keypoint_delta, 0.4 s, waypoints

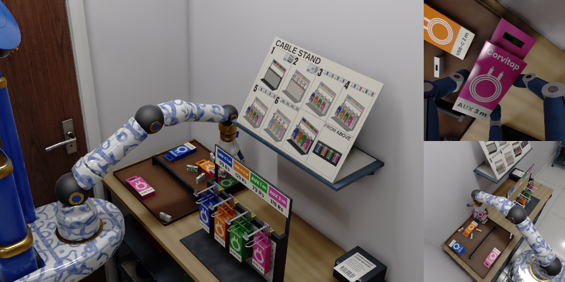R 68 1191 1648, 2 100 1, 62 0 -79, 63, tips 0 -48 147, 30 20 146, -30 19 146. Base. Camera 1290, 0 54 84, 100 0 0

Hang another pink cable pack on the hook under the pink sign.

R412402388521484536521497578t500516498i501489499m499490499
